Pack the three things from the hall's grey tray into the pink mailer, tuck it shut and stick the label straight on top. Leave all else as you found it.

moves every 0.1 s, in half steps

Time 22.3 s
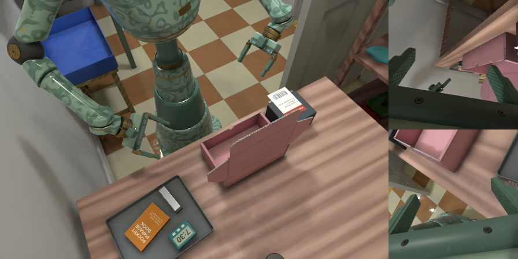C558 R456696357576565501474531408110e366621394 L536699438446567449566496425110e530637524

hold
R502498501500498500500
R510498506496492500500
R521498516491484499500
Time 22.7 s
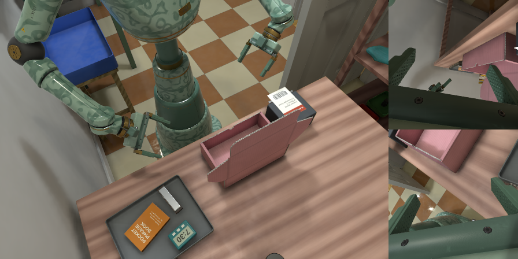C558 R457696357576565502477530407110e366621394 L536699438446567449566496425110e530637524

R533498526487472499500
R547494534481460497500e525510478
R556492542475450494500e530508471
R562490548468440491500e537510467
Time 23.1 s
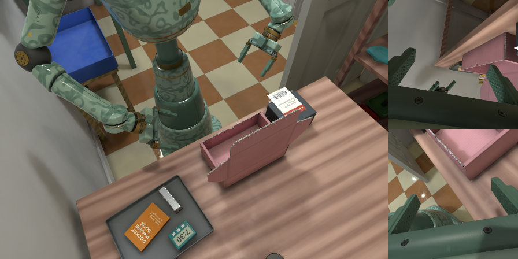C558 R468695366575565517511513401110e371623390 L536699438446567449566496425110e530637524

R563488554461430490500e542510463
R561486557455420488500e549506460
R554486557450412485500e554502456
R547486553446406485500e557496451
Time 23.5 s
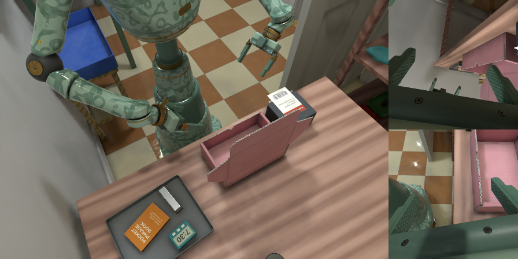C558 R480692377566567534560481422110e382625381 L536699438446567449566496425110e530637524

R537488547442400483500e559492447
R524490534441394482500e562484447
R512492519438390482500e562476447
R501492503440386483500e559468447
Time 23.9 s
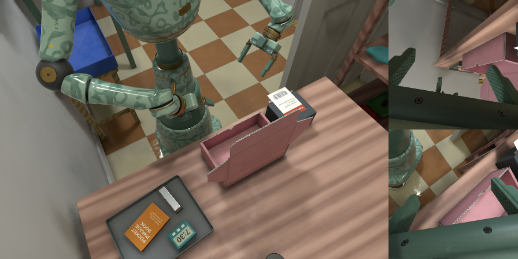C558 R486690385539581544585451516110e395621369 L536699438446567449566496425110e531637524

R490494482440384486500e558462449
R482494461442384492500e552454450
R477490443446386496500e550450454
R472484428448390503500e543446458
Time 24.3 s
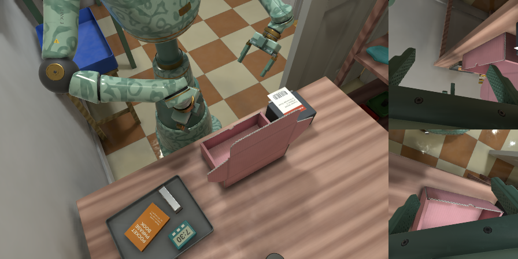C558 R483689377514595529541468585110e407612359 L536699438446567449566496425110e531637524

R469476414451394510500e538442462
R469470407455400515500e532442468
R471464404459408519500e527444472
R469458403463418524500e522446476
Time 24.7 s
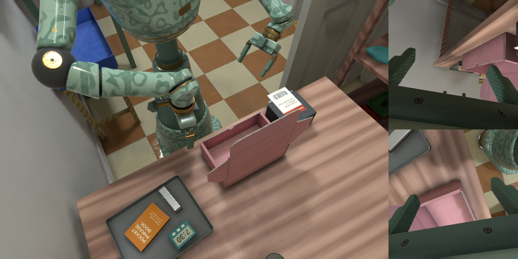C558 R476683357493600496468501595110e413599351 L536699438446567449566496425110e530637524

R470454408469428527500e517450480
R472452416472438530500e514454485
R476454426476448527500e512460489
R480458438480458525500e505468492
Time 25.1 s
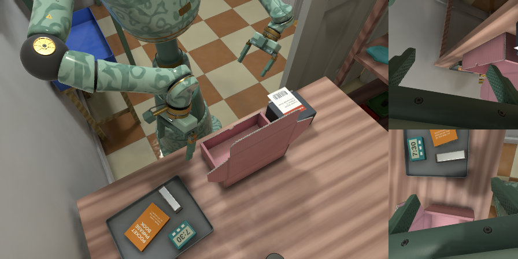C558 R470672338482593468426508567110e415588348 L536699438446567449566496425110e530637524

R483464452484468521500e504474493
R487472464489476517500e503478495
R492482476493486512500e504486498
R496490488496494507500
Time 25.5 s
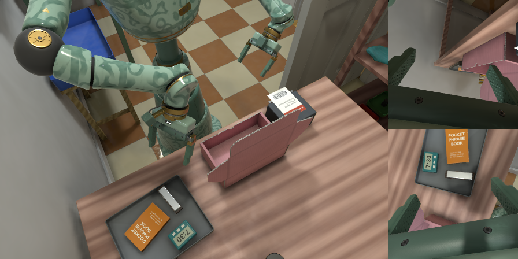C558 R467666329477587456414503550110e416584347 L536699438446567449566496425110e531637524

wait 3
R499500502
hold
R498500503
hold
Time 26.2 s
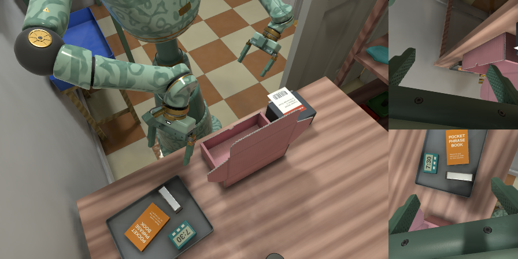C558 R467666329476586456413502550110e416584347 L536699438446567449566496425110e530637524

hold
hold
L518468490500500500484
L536436480
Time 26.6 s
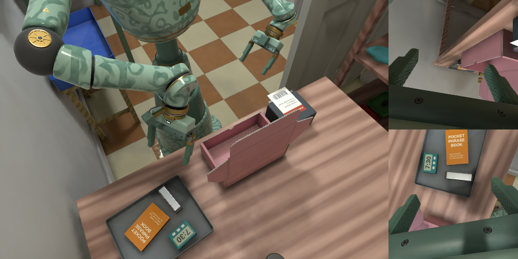C558 R466666329476586456414502550110e416584347 L537696437446567449566496425102e532636524

L543426477
L543428477
L541426476
L541428476
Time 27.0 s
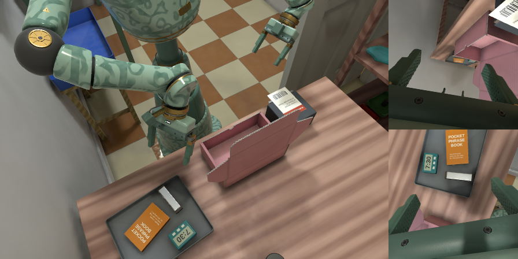C558 R467666329476586456414502550110e416584347 L548678431446567449566496425094e541631521

L541428476
L541428476
L541428476
L540432478
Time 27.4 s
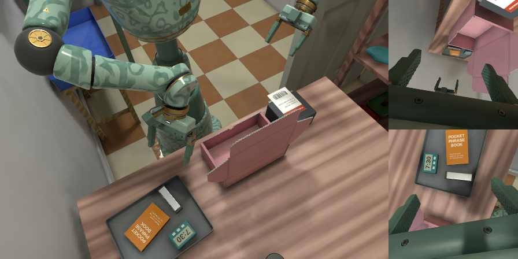C558 R467666329476586456414502550110e416584347 L556665426446567449566496425094e549624516

L525458487
hold
L500498500
hold
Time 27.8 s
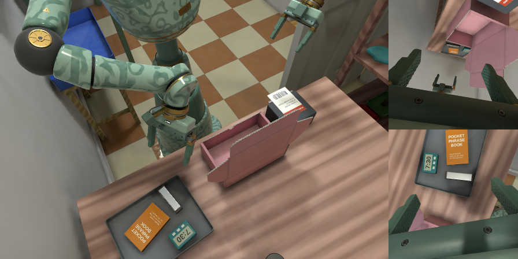C558 R467666329476586456414502550110e416584347 L559659425446567449566496425094e551621514

hold
R500506500e494514501 L499508502e502508504
R500520500e492534502 L499522502e509512508
R500534500e491550504 L500536500e515518510
